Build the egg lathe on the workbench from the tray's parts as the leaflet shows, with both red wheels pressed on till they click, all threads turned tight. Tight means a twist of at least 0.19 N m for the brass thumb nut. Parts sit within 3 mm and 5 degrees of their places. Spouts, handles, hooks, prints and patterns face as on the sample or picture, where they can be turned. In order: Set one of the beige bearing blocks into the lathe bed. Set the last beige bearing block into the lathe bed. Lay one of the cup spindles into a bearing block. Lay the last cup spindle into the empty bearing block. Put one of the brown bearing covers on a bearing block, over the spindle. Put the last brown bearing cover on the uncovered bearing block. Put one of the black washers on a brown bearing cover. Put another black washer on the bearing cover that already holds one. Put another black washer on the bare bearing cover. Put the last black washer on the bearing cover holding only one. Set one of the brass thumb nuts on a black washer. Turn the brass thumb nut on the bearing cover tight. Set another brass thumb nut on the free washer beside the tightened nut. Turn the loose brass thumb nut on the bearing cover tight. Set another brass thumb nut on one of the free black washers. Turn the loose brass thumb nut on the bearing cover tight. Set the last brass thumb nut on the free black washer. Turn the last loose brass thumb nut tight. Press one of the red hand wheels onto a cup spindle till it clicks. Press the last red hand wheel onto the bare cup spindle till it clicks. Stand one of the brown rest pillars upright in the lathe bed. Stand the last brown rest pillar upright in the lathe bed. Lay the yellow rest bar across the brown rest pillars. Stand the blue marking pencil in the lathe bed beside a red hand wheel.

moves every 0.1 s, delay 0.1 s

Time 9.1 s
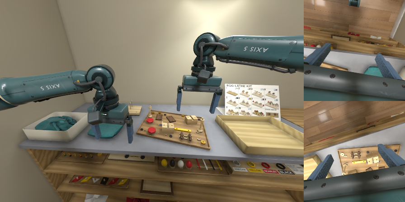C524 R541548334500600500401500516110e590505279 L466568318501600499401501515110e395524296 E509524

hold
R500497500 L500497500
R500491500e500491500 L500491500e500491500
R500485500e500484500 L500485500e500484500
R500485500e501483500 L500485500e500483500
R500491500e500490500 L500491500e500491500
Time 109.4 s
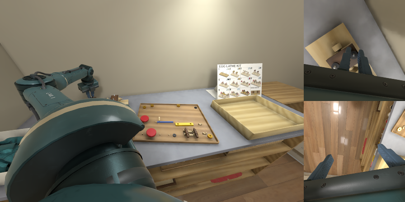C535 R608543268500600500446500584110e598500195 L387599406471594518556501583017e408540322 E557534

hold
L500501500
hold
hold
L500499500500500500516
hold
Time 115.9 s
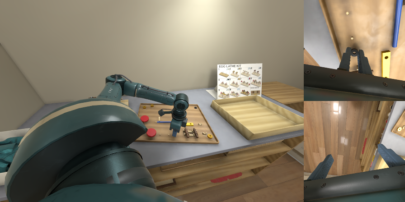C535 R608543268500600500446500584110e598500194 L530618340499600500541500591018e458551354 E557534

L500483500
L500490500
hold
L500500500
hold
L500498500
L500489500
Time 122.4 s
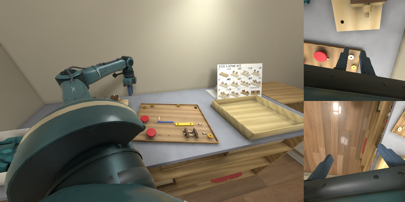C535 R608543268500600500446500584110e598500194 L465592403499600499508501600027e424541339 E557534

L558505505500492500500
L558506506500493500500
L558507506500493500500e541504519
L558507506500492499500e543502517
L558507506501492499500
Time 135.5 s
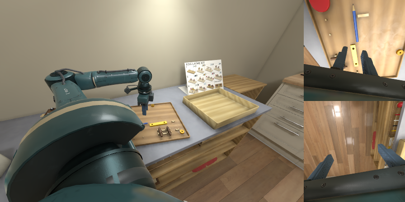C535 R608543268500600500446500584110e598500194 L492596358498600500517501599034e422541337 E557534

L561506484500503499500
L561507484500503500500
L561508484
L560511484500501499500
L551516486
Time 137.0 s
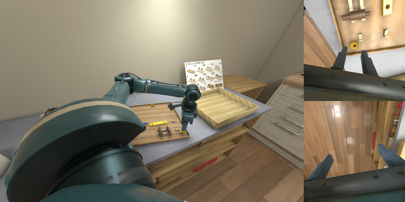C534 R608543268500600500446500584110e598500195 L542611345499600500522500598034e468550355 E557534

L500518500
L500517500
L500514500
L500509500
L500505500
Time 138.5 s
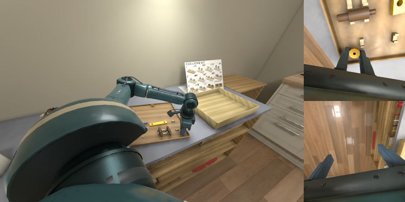C535 R608543268500600500446500584110e598500194 L542621345499600500522500598025e469554355 E557534

L500480500
L500479500
L500483500
L500490500
L500497500
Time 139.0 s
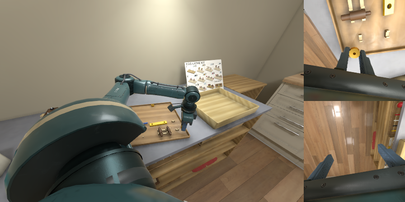C535 R608543268500600500446500584110e598500195 L542612345499600500522500598025e468551355 E557534

hold
hold
L499489500
L496477501
L480473505500499500500
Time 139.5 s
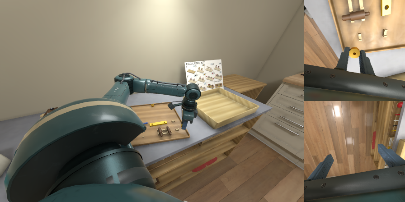C535 R608543268500600500446500584110e598500194 L541608345499600500522500598025e468550355 E557534

L462476510500497500500
L449482514500490500500
L443486515499482501500
L444490515500474501500
L447492514500469500500
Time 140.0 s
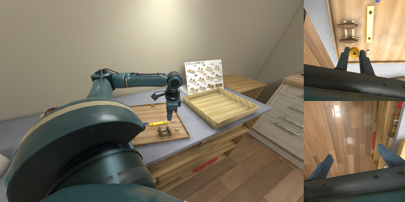C535 R608543268500600500446500584110e598500194 L519598351499600499503501600025e447545352 E557534

L450493513500466500500
L451493513500466500500
L451494513500466501500
L450494513500466501500
L450494514500466500500e467495468
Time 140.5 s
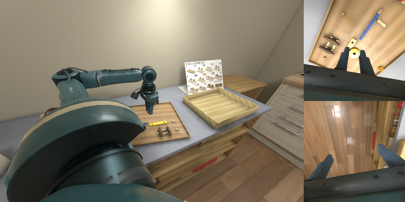C535 R608543268500600500446500584110e598500194 L492594358499600500444500583025e423540338 E557534

L450494514500465500500e469498467
L450495513500465500500
L450495513500466501500
L449495514500466501500
L450495514500466500500e484498473
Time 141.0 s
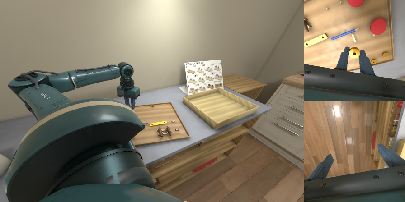C535 R608543268500600500446500584110e598501194 L465591365499600499405499533025e408538321 E557534

L450495513500466500500e487500476
L450495513500466500500
L450496514500466500500
L450496514500466501500
L450496513500466501500
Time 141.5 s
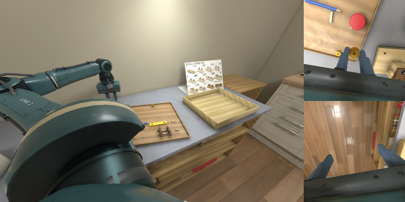C535 R608543268500600500446500584110e598500194 L439589372500600499405499470025e401536309 E557534

L450496513500466500500e497501493
L450497513500466500500
L450497514500466501500
L447497515500469501500
L445497515501473501500
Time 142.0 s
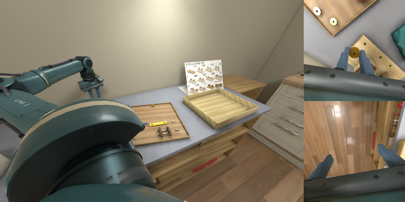C535 R608543268500600500446500584110e599501194 L412587379500600498441498419025e400536306 E557534

L442499515501482501500
L441502516500490501500
L448508515500496500500
L460514512
L477519507
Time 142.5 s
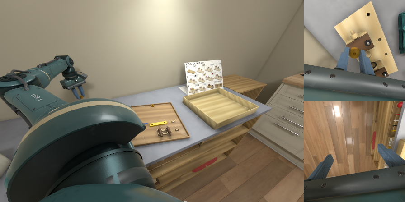C535 R608543268500600500446500584110e599501194 L383589387501600498463499407025e405536315 E557534

L492520503
L499514501
hold
hold
hold
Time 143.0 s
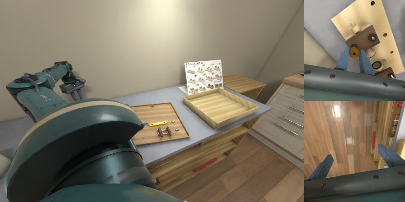C535 R608543268500600500446500584110e599501194 L379595388500600499462499407025e407540319 E557534

L501501500
L500503500
L500504500
L500504500
L500504500
L500504500
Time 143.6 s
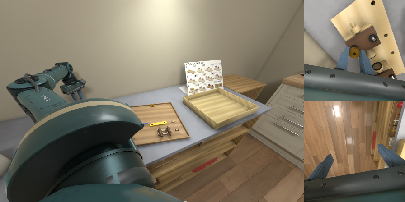C535 R608543268500600500446500584110e599501194 L379597388500600499462499407025e407540319 E557534

L500504501
L500504501
L500503500
hold
hold
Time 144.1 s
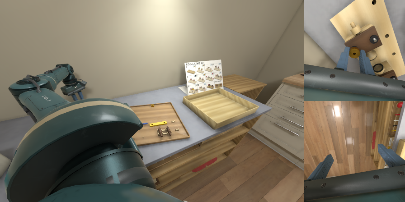C534 R608543268500600500446500584110e598501194 L379599388500600499462499407025e407541319 E557534

L500500500
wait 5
L500500500500517500500
L500500500500534500500
L500500500500544500500
L500500500500549500500
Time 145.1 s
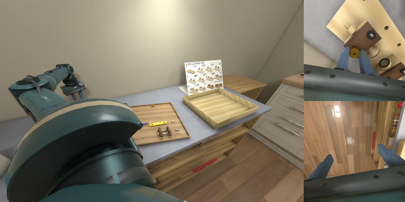C535 R608543268500600500446500584110e598501194 L379599388500600499435499424025e407541319 E557534

L500500500500551500500
L500500500500551500500
L500501500500551500500
L500501500500552500500
L500500500500552500500
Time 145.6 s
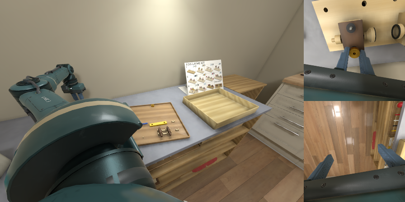C534 R608543268500600500446500584110e598501194 L379599388500600499400500507025e407542319 E557534

L500500500500551500500
L500500499500552500500
L500500499500551500500
L500501499500551500500
L500501499500551500500
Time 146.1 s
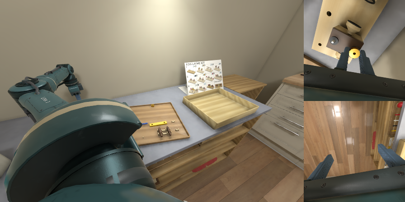C535 R608543268500600500446500584110e598501194 L379599388499600499447500585025e406542318 E557534

L500500499500552500500
L500500499500552500500
L500500499500551500500
L500500499500552500500
L500500499500552500500
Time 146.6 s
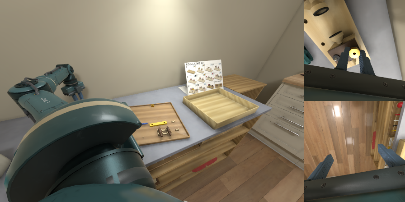C535 R608543268500600500446500584110e598501194 L379599388500600499538501593025e406543318 E557534

L500500499500548500500
L500500499500530500500
L500500499500511500500
L500500500500502500500
hold
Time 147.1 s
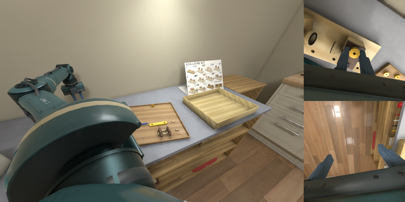C535 R608543268500600500446500584110e598501194 L379599388500600499581500559025e406543318 E557534

hold
L500501500500482500513
L500501500499464500500
L500500500500452500500
L500500500500448500500
L499500500500445500500e500497500
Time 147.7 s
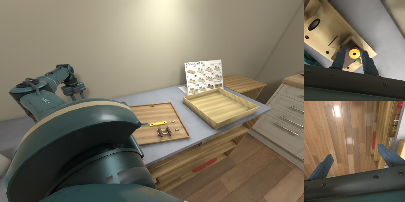C535 R608543268500600500446500584110e598501194 L379599388500600499549501587038e406543318 E557534

L500500500500445500500
L500500500500445500500
L500500500500445500500
L500500500500444500500
L500500500500445500500
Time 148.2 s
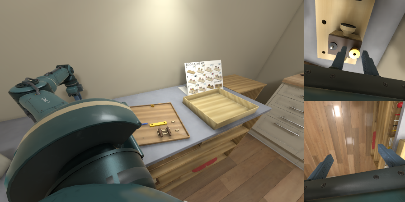C535 R608544268500600500446500584110e599501194 L379599388500600499452501588038e406543319 E557534

L500500500500445500500
L500500500500445500500
L500500500500445500500
Re499500500 L500500500500445500500e500496500
L500500500500445500500
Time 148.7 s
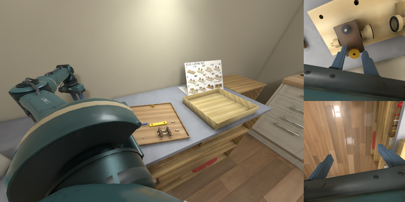C535 R608544268500600500446500584110e599501194 L379599388500600499400500506038e406543319 E557534

L500500500500445500500
L500500500500444500500
L500500500500445500500
L500500500501444500500
L500500500501445500500
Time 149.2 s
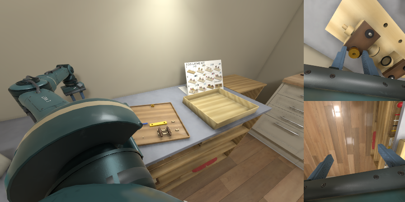C535 R608543268500600500446500584110e598500194 L379599388499600499443499418038e406542319 E557534

L500500500500445500500
L501500500500444500500
L501500500500445500500
L500500500500445500500
L500500500500445500500
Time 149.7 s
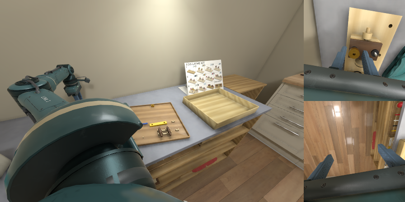C535 R608543268500600500446500584110e598500194 L379599388499600499540499408038e406542319 E557534

L500500500500445500500
L499500500501444500500e500494498
L499500500501448500462
L500500500500467500500
L501499501500488500500
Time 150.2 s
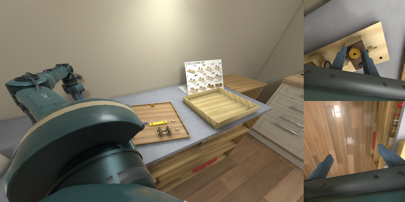C535 R608542267500600500446500584110e598500195 L378598388499600499599500483034e406539319 E557534

L500500500
L500500500500503500500
L500500500500518500500
L500500500500535500500
L500500500500547500500
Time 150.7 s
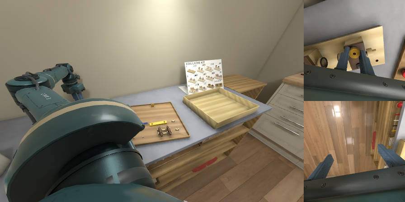C535 R608542268500600500446500584110e598500195 L379598388500600499599500484025e406539319 E557534

L500500500500552500500
L500500500500555500500
L500500500500556500500
L500500500500556500500
L500500500500555500500
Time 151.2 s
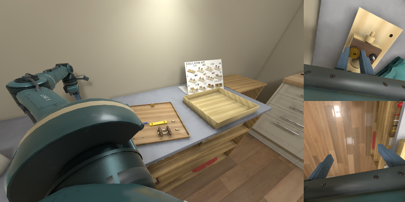C535 R608542268500600500446500584110e598500195 L379598388500600499545499411025e406540319 E557534

L500500500500555500500
L500500500500555500500
L500500500500555500500
L500500499500556500500
L500500499500555500500
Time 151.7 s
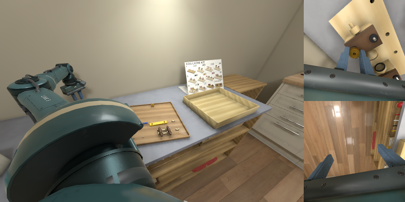C535 R608542268500600500446500584110e598500195 L379598388500600499448499414025e406541319 E557534

L500500499500556500500
L500500499500556500500
L500500499500556500500
L500500499500555500500
L500500499500555500500
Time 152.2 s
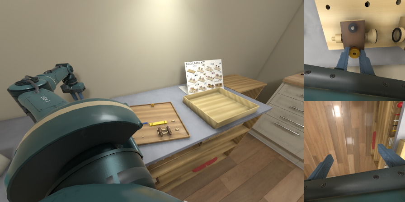C535 R608542267500600500446500584110e598500194 L379598388500600499400500499025e406542319 E557534

L500500499500555500500
L500500499500555500500e499498500
L500500499500555500500
L499500499500555501500
L499500499500556501500
